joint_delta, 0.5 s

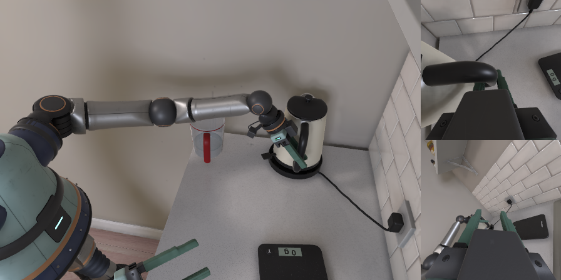R joints 35 46 -28 130 -149 34 -103, 514 -105 287, 80 60 8, 47 -53 -71, 44. L joints 77 28 -43 44 53 -68 1, 733 331 130, 62 -9 -78, -8 -100 5, 23. Torso joints 368. Camera 598 -391 849, -14 72 -68, 98 18 -2

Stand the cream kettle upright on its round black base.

R497502502503499499501500 L485505484519484517524477
